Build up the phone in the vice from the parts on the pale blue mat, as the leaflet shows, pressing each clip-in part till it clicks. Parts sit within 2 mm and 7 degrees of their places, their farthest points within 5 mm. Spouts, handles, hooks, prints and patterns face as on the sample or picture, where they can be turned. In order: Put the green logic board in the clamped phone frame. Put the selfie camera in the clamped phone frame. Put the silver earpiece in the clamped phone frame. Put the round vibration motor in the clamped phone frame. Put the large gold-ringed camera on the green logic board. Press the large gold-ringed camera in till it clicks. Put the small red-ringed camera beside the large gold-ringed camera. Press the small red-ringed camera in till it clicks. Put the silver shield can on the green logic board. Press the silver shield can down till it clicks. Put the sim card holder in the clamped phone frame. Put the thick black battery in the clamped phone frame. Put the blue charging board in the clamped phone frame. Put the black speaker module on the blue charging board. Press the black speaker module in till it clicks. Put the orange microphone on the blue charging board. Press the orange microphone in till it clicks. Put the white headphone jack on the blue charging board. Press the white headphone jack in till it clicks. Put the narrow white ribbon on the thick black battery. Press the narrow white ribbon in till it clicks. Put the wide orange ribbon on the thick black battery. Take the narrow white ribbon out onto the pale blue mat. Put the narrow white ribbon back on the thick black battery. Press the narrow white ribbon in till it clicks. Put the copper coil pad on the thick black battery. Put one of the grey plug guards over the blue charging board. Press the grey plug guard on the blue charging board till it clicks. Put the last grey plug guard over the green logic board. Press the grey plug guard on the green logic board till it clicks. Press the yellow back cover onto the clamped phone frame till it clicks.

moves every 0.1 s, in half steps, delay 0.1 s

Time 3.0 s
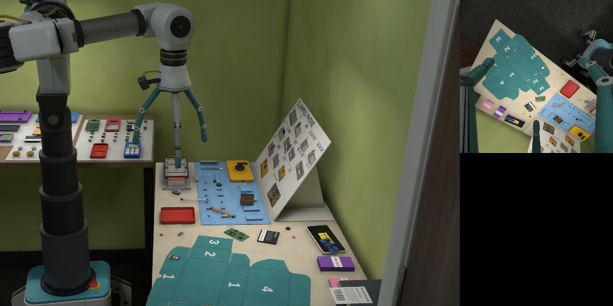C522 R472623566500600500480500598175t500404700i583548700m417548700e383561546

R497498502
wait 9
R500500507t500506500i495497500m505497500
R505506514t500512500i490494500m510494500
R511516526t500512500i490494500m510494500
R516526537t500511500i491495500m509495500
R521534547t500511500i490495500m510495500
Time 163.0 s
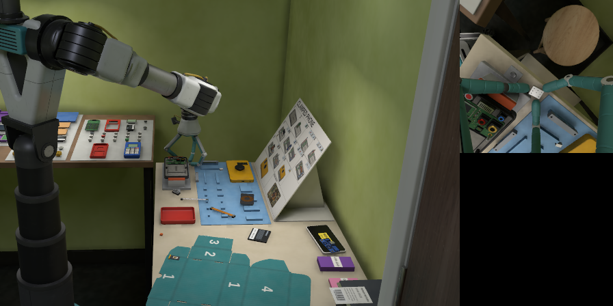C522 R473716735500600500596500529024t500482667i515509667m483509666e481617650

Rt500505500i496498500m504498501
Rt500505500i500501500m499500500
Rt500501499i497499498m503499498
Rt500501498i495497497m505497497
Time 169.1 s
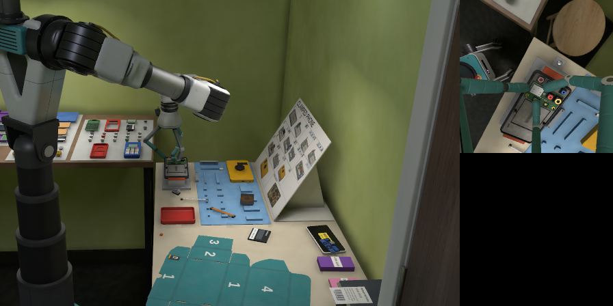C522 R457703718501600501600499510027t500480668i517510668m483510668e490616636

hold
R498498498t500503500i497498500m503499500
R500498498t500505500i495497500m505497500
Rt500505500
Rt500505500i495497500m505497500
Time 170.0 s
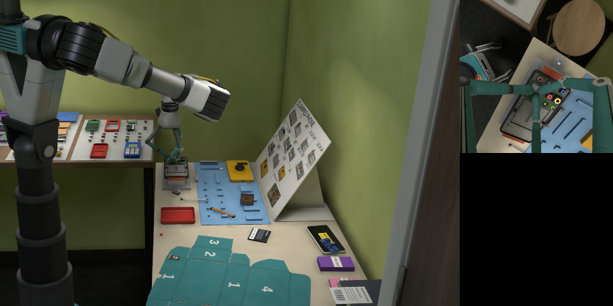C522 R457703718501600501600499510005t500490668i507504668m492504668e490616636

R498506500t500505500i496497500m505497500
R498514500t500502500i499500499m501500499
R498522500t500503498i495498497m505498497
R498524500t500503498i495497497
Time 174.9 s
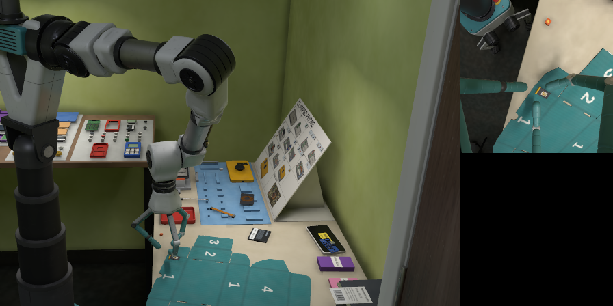C522 R467711580504600500599496489034t500477667i520512668m480512668e489564537

R496508497
hold
hold
hold
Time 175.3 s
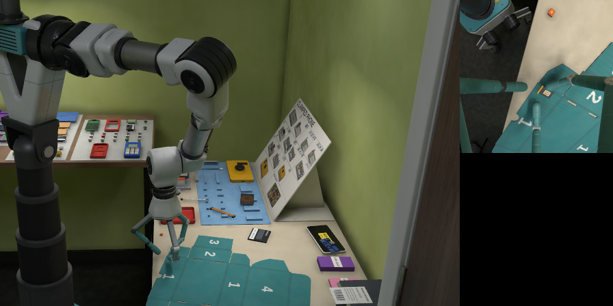C522 R467712579504600500599496489034t500477667i520512668m480512668e489565537

R502500502t500503500i497498500m502498500
R503502505500502500500t500505500i496497500m504497500
R505508505500504500500t500502499i497498498m503498498
R506512503500506500500t500510494i488493493m512493493
R504512503t500503499i497498499m503498499
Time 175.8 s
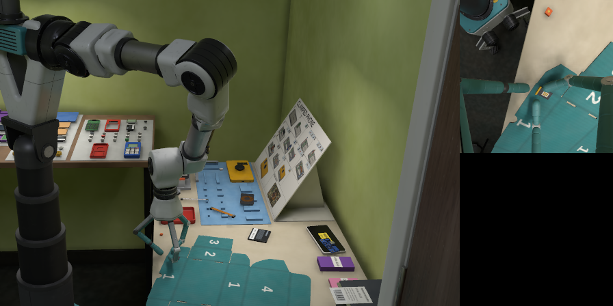C522 R469714580504600500599496487020t500483665i514508665m486508665e490566538

R500510502500504500500t500507497i492496497m507496497
Rt500495504i506504504m494503504
hold
Rt500495503i507504504m494504504
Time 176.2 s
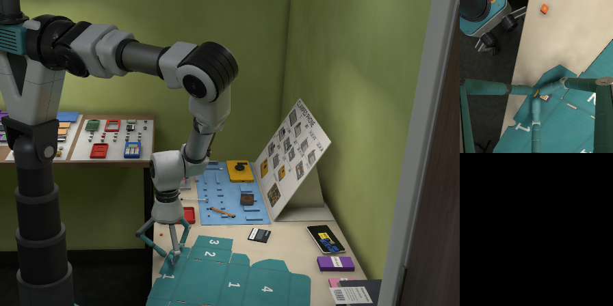C522 R469715580504600500599496485018t500483667i512507665m487507665e490567538

Ri506503504
Ri501500501
Rt500503500i498498500m502499500
R498500500t500505500i496497500m504498500
R498502500t500505500i496497500
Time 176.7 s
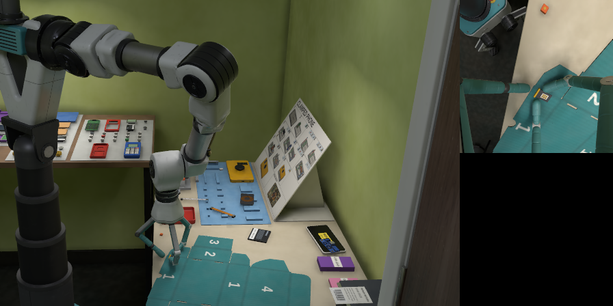C522 R469715580504600500599496485021t500484667i515508667m485509667e490568538

R498502500t500501500i499500500m501500500
Rt500502499i497499499m503498499
Rt500502498i496498498
Rm504498499
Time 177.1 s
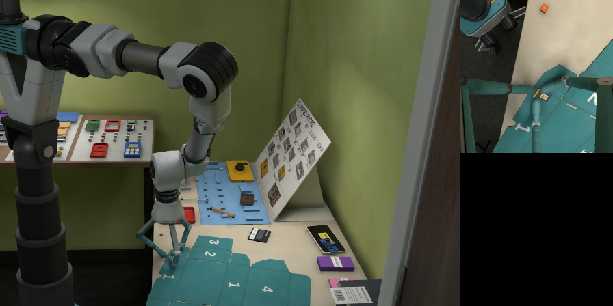C522 R469716580504600500599496485015t500487667i512507667m487507667e490568539

hold
Rt500501500
R496490499
R498478502
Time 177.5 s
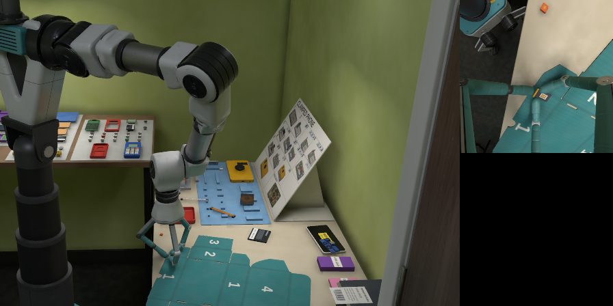C522 R469716580504600500599496485013t500489666i513506666m488506666e490568538

R495464518e488482488
R490456539500498498500
R488464551500496498500
R490480539
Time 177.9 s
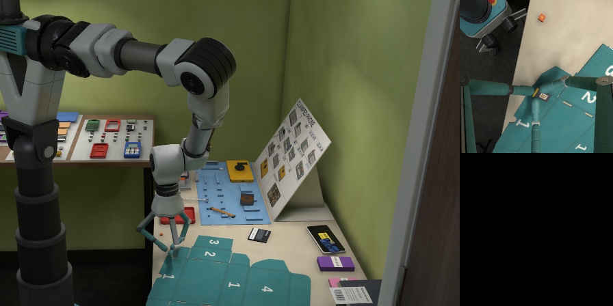C522 R468710584504600500599496486012t500489666i512505666m488506667e489565537

hold
hold
hold
hold
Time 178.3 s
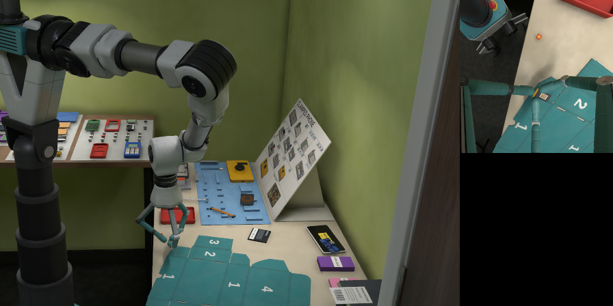C522 R468708588504600500599496487012t500489666i512505666m488506667e489566538

hold
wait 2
R494496515
R492494529
R488492541502498500500
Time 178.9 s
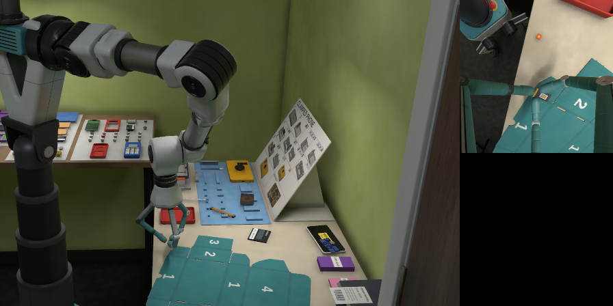C522 R468708589504600500599496487012t500489666i512505666m488506667e490568538

R487492547
R483490572502496500500
R479488602502494500500
R476488622502494500500
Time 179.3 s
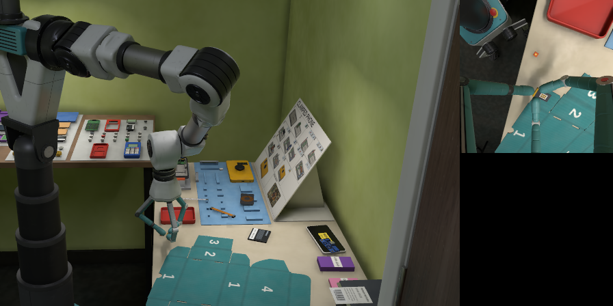C522 R465707599504600501599496488012t500489666i512505666m488506667e493575543

R474488630502494498500
R474488630502494498500
R474488630502494498500
R475488628502494500500
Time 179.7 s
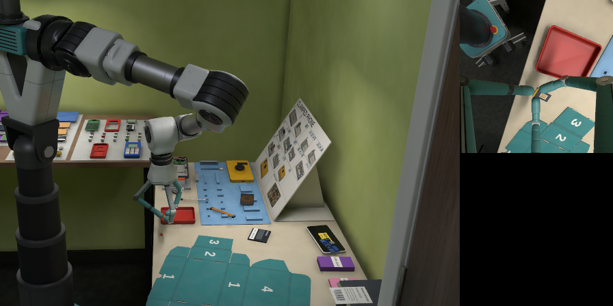C522 R461705622504600502600496492012t500489666i512505666m488506667e499592557

R475488628502492500500
R473486627502492500500e515562605
R473486627502494498500
R475488628502494498500
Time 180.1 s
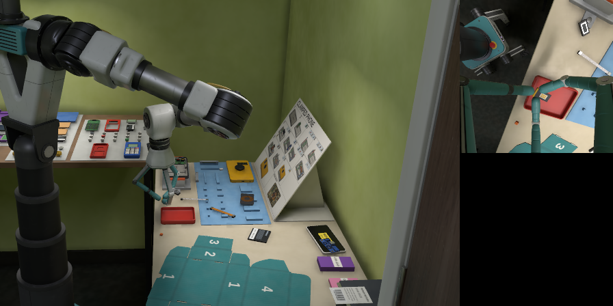C522 R457703646504600503600496497012t500489666i512505666m488506667e502605577

R475488628504494499500
R475488628504494501500
R475486628504494501500
R475486628502494500500
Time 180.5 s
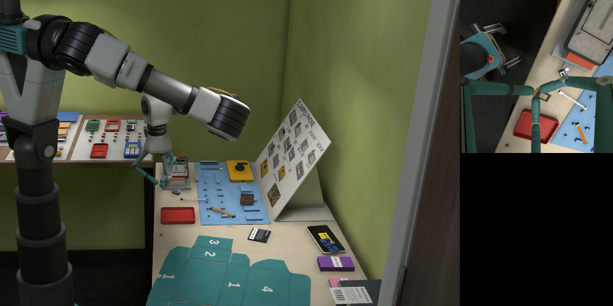C522 R453701669504600505600496500012t500489666i512505666m488506667e501613598

R473486627502492498500
R473488627502492498500
R473488625504494499500
R475492624504494501500
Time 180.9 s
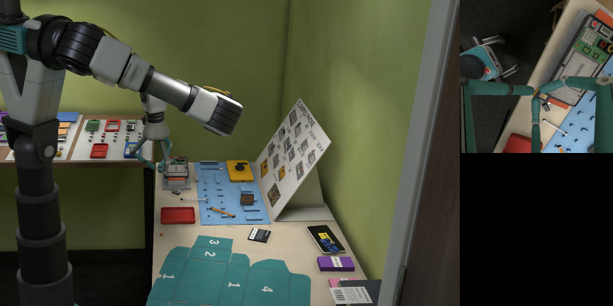C522 R449699692504600506600496505012t500489666i512505666m488506667e496617619

R477498616504494501500
R481514596
R485532571502496498500
R490538539
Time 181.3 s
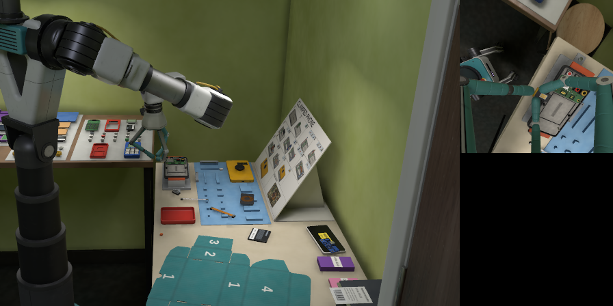C522 R445701712503600507600496508012t500489666i512505666m488506667e489619633

R494532515
R497518504
R498508500
R498502498502500500500
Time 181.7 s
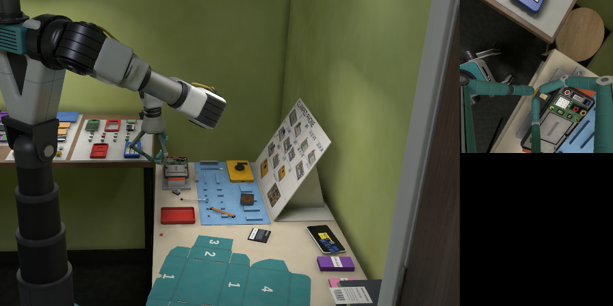C522 R445706716504600507600496509012t500489666i512505666m488506667e487621635

hold
hold
hold
hold
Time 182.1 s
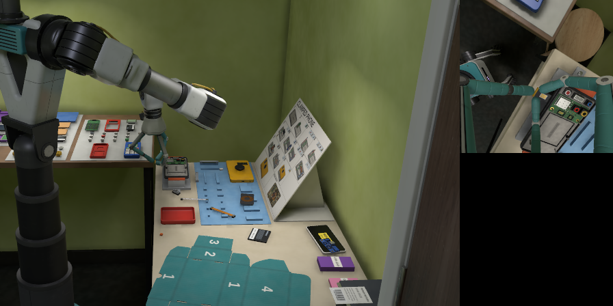C522 R445706716503600508600496509012t500489666i512505666m488506667e488621634

hold
hold
hold
hold
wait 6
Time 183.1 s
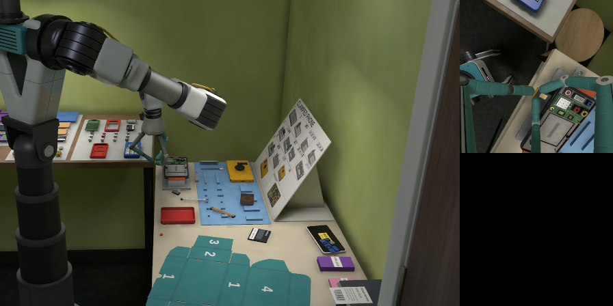C522 R445706716503600508600496509012t500489666i512505666m488506667e488621634

hold
hold
hold
hold
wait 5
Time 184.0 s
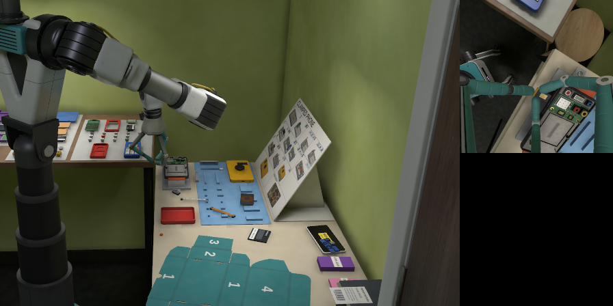C522 R445706716503600508600496509012t500489666i512505666m488506667e488621634

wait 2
R500500500
R502504502
R502504502500502500500
hold
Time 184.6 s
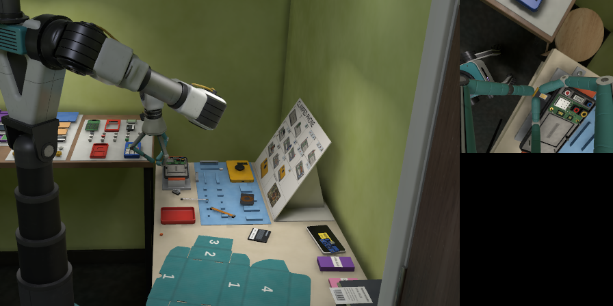C522 R445707716503600508600496508012t500489666i512505666m488506667e488621634

R500498500
R502498498
R504498499
R506498501
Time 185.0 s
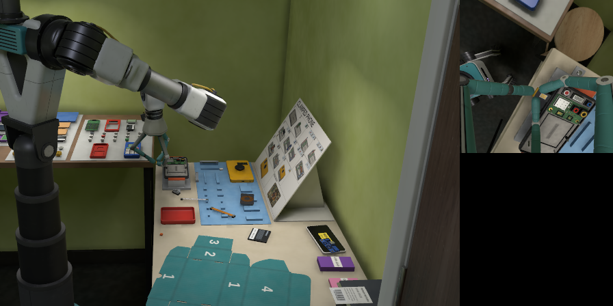C522 R446707716503600508600496508012t500489666i512505666m488506667e488621634

hold
hold
hold
hold
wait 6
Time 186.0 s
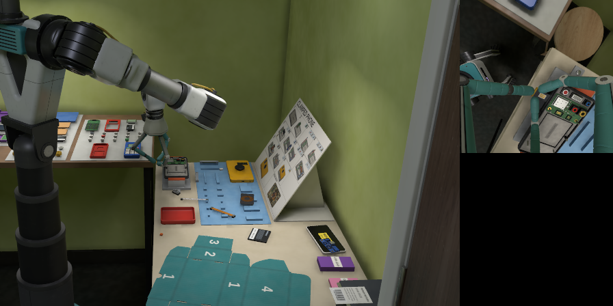C522 R446707716503600508600496508012t500489666i512504666m487504667e488621634

hold
hold
R496498499
R490498499
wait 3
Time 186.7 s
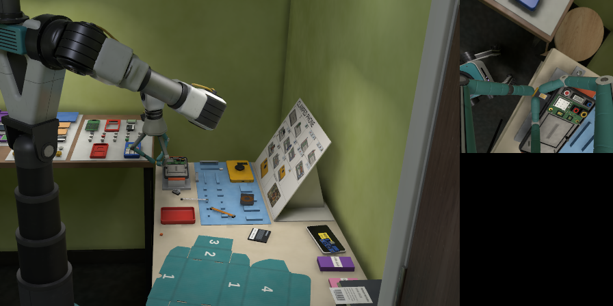C522 R445707716503600508600496508012t500489666i512505666m488505667e488621634

hold
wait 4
R496500499
hold
R498500500
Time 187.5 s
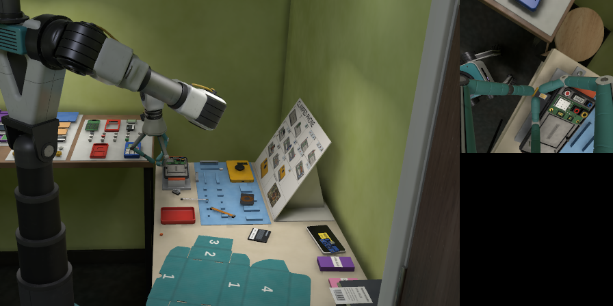C522 R445707716503600508600496508012t500489666i512505666m488505667e487622634

R502498500
R504498501
R506496499
R506498499
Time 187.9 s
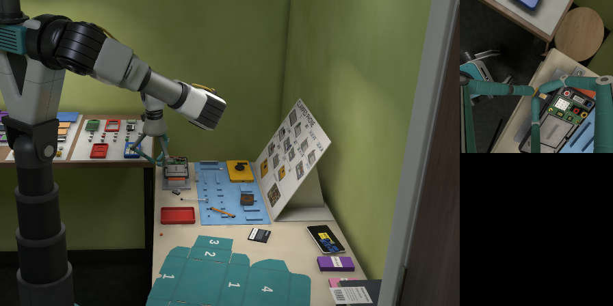C522 R446707716503600508600496508012t500489666i512505666m488505667e488621634

hold
hold
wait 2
R496498499
R490498499
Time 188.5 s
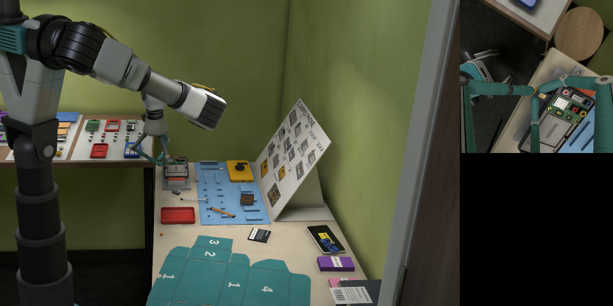C522 R446707716504600508600496508012t500489666i512504666m488504667e488621634

hold
hold
hold
hold
hold
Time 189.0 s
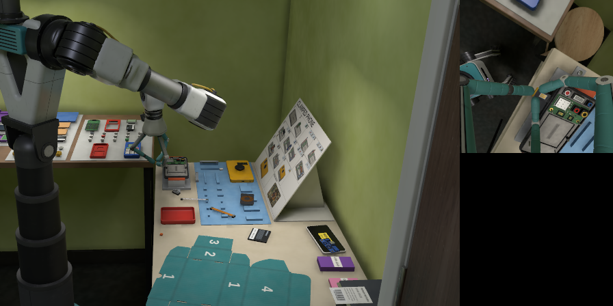C522 R445707716503600508600496508012t500489666i512505666m488505667e488621634

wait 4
R496496499
hold
R498494500
hold
R502496500
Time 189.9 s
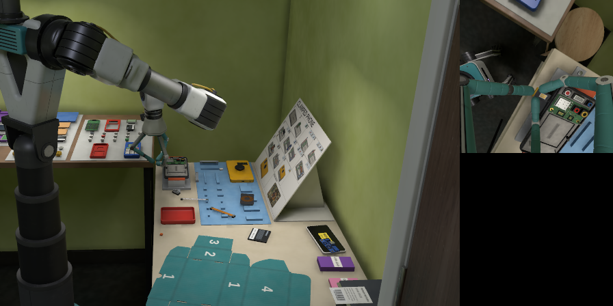C522 R445707716503600508600496508012t500489666i512505666m488505667e488621634

R502498500
R504498501
R506498501
hold
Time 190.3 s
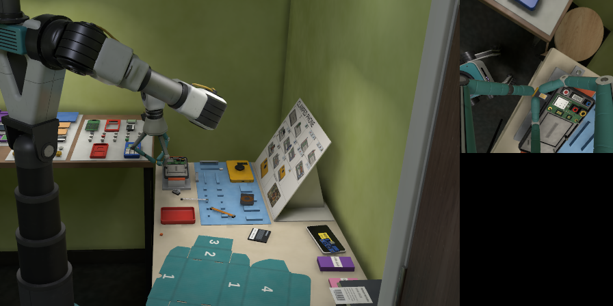C522 R446707716503600508600496508012t500489666i512504666m488505667e488621634

hold
hold
R496498499
R490498499
hold
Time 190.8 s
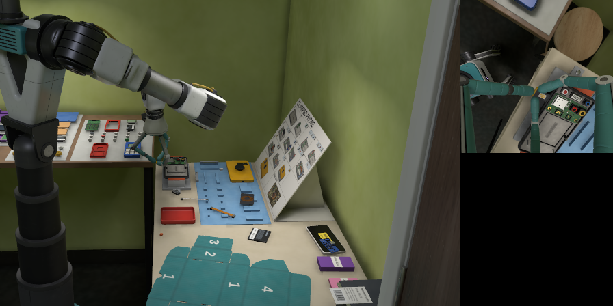C522 R446707716503600508600496508012t500489666i512504666m488505667e488621634

hold
hold
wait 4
R496500497
hold
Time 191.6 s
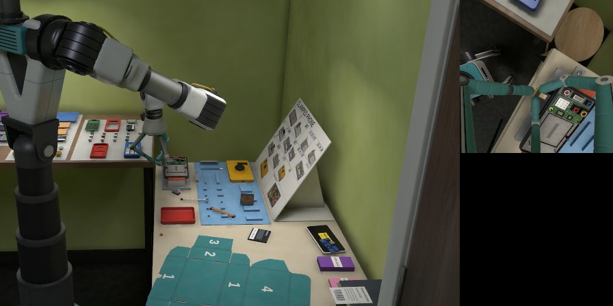C522 R445707716503600508600496508012t500489666i512505666m488505667e488621634

hold
R498500498
R502498498
R504498499
R506498501
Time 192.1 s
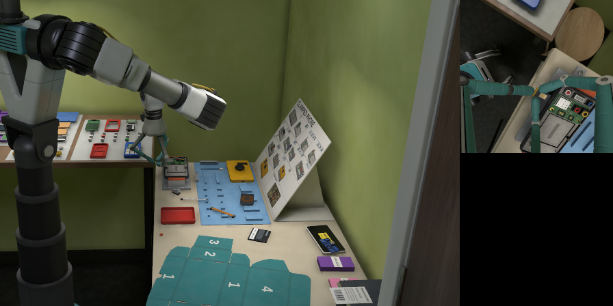C522 R446707716503600508600496508012t500489666i512505666m488505667e488621634

R506498501
hold
hold
hold
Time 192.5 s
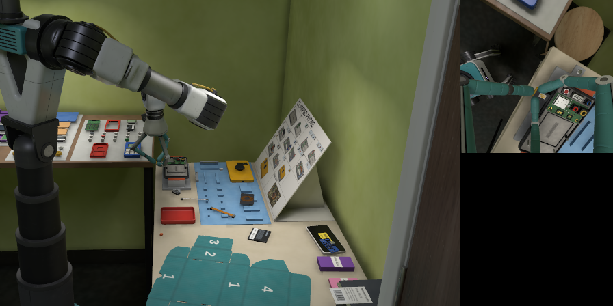C522 R446707716503600508600496508012t500489666i512504666m487504667e488621634

R496498499
R490498499
hold
hold
hold
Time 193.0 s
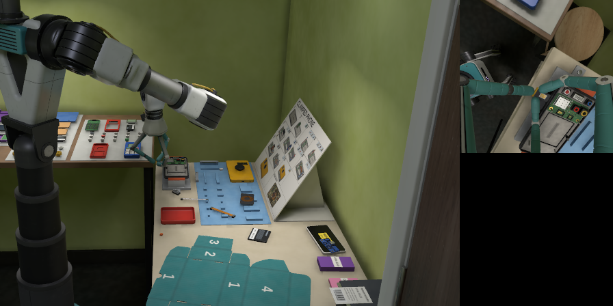C522 R445707716503600508600496508012t500489666i512505666m488505667e488621634

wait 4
R498498502
R497498504
hold
hold
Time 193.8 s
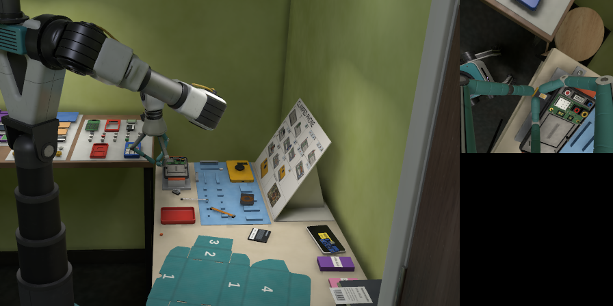C522 R445707716503600508600496508012t500489666i512505666m488505667e488621634

R500498502
R502498500
R504498501
R506498499
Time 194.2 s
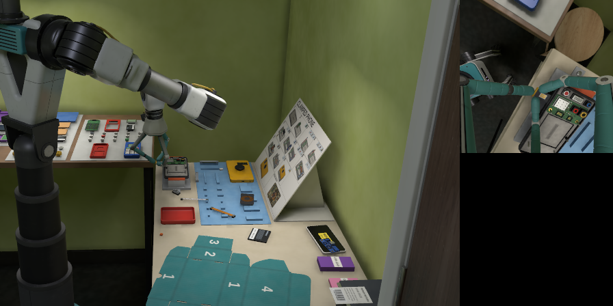C522 R446707716503600508600496508012t500489666i512505666m488505667e488621634

hold
hold
R502498500
hold
hold
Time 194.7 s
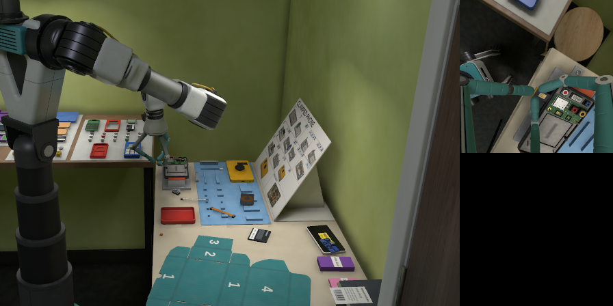C522 R446707716503600508600496508012t500489666i512504666m487504667e488621634

R496498499
R490498499
hold
hold
hold
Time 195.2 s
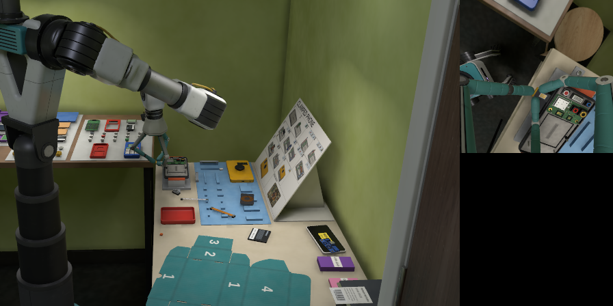C522 R445707716503600508600496508012t500489666i512505666m488505667e488621634

R496498499
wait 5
R498500498
hold
hold
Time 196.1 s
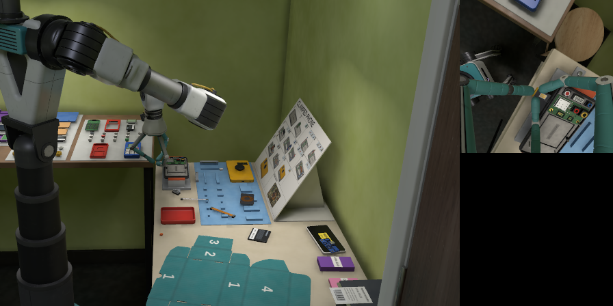C522 R445707716503600508600496508012t500489666i512505666m488505667e488621634

hold
R500498500
R502498500
R506498499
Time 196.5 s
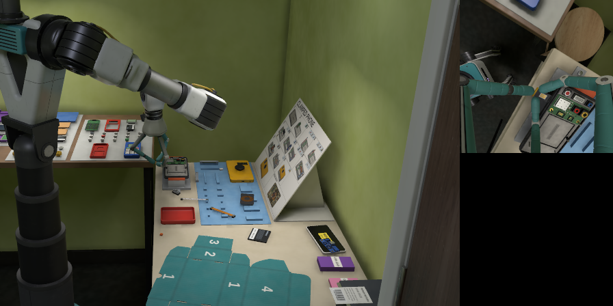C522 R446707716503600508600496508012t500489666i512505666m488505667e488621634

R506498499
hold
hold
hold
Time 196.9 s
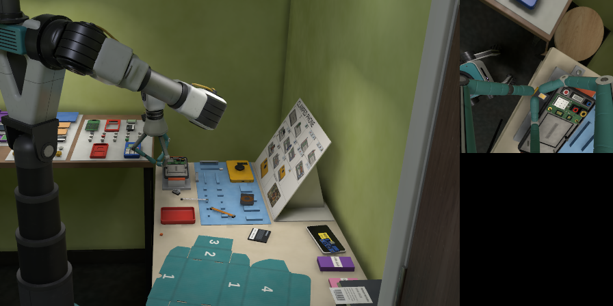C522 R446707716503600508600496508012t500489666i512505666m488504667e488621634

hold
R496498499
R490498499
hold
hold
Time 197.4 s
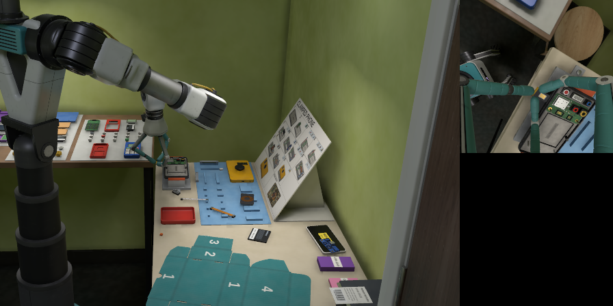C522 R446707716504600508600496508012t500489666i512505666m488505667e488621634

hold
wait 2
R496494499
R496492499
R498492500
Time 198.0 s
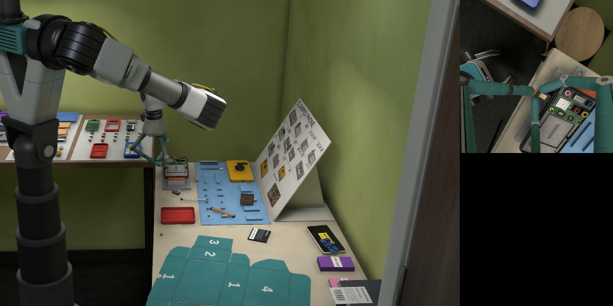C522 R445707716503600508600496508012t500489666i512505666m488505667e488621634

hold
R502496500
R504498501
R506498501
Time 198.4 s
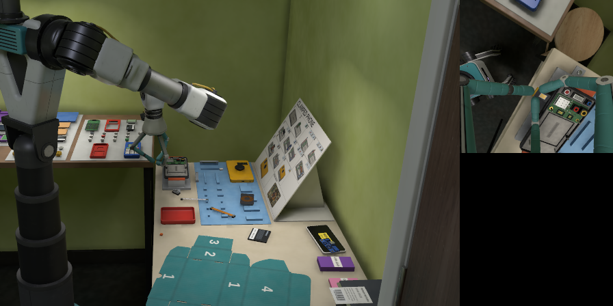C522 R446706716503600508600496508012t500489666i512505666m488505667e488621634

R504498501
R504498501
hold
hold
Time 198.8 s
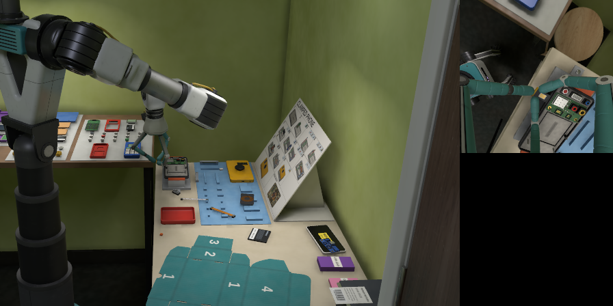C522 R446706716503600508600496508012t500489666i512504666m488504667e488621634

hold
R496498499
R490498499
hold
hold
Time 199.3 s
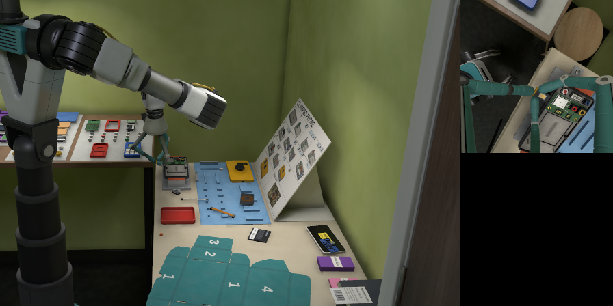C522 R446706716503600508600496508012t500489666i512505666m488505667e488621634

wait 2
R496498497
R496500497
hold
R498500498
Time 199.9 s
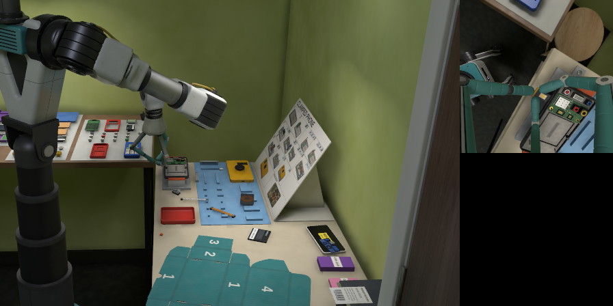C522 R445707716503600508600496508012t500489666i512505666m488505667e488621634

R502498498
R504498499
R506498501
R506498501
